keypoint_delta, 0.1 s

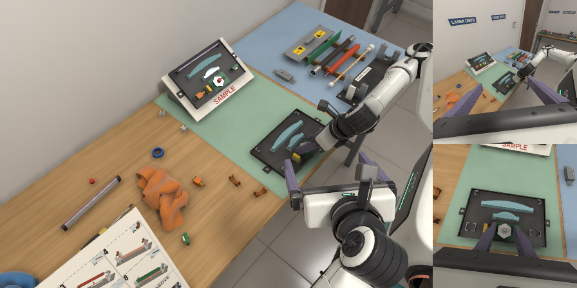R 270 927 684, -34 88 33, 69 0 72, 49. L 198 572 377, 4 50 87, 99 -13 3, 128. Base. Camera 963, -1 80 60, 100 2 0

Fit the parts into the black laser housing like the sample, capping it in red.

R500501500495500495505500505 L500500500 B500500500
